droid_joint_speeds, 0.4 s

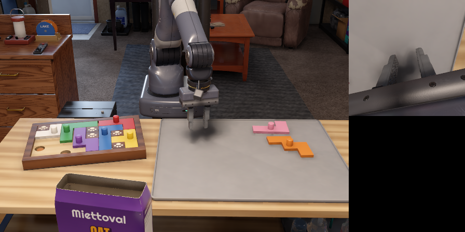R joints -15 37 79 0 64 0, 528 124 944, 0 0 -100, 25 -97 0, 36. Torso joints 479. Base. Camera 1693 95 1548, -90 -3 -44, -3 100 -1

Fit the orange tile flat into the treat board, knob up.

[-0.50, 0.25, -0.43, -0.02, 0.19, 0.16, 0.68, 0.000, 0.000, 0.000, 0.000]
